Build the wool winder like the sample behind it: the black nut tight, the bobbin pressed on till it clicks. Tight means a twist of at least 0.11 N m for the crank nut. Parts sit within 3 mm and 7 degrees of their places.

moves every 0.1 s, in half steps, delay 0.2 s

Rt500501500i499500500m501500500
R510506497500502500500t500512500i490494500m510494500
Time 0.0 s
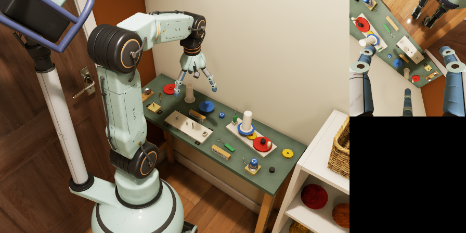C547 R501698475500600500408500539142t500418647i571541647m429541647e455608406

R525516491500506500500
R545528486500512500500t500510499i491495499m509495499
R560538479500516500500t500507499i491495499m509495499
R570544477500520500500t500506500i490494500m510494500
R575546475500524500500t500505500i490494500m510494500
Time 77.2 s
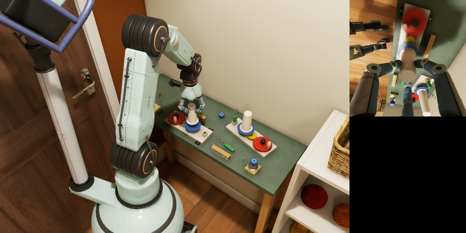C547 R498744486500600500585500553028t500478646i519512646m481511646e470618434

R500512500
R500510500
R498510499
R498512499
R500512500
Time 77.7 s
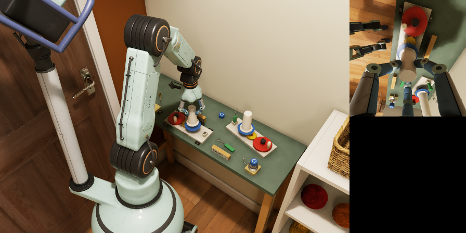C547 R497747486500600500585500553028t500478646i520511646m481511646e471619436

R500510500
R501510498
R500508500
R500506500
R500506500
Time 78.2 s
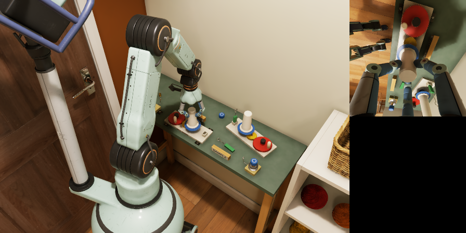C547 R497750486500600500585500553028t500478646i520511646m481511646e472620438

R500508500
R500500500
hold
hold
hold
hold
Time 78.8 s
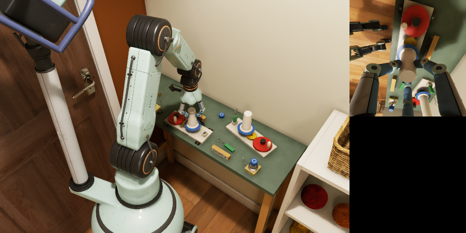C547 R497750486500600500585500553028t500478645i519511646m481511646e472620438

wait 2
R500504500
R500508500
R500512500
R500516500
R500520500499500502500
R500524500i465480473
R500528500
R500532500
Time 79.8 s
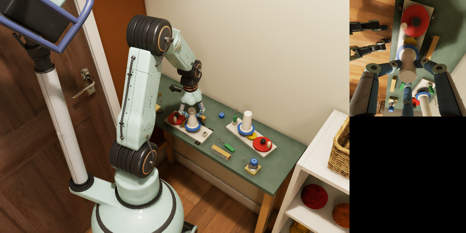C547 R498750486500600500585500553028t500478645i520511645m481511645e472620438

R499534502
R501502503500500500500
hold
R499504502
hold
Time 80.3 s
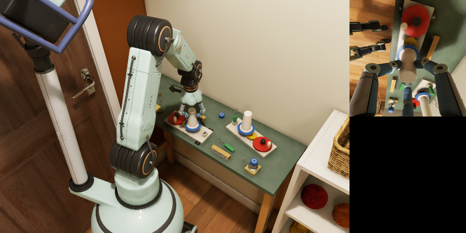C547 R498750487500600500585500553028t500478645i519512645m481511645e472620438

hold
hold
R500500500
hold
hold
hold
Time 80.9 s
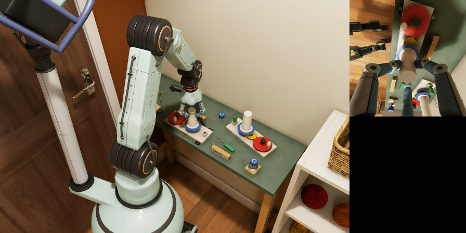C547 R498750486500600500585500553030t500477645i520512646m480512646e472620438

hold
Rt500515494i481488490m519489490
Rt500501500i499500500m501500500
Rt500498500i501501500m499501500
Rt500497500i502501500m498501500
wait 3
Rt500501500
R500494500t500496500i505503500m495503500
R500480500t500495501i506503501m494503501
R503462499t500495501m494503501
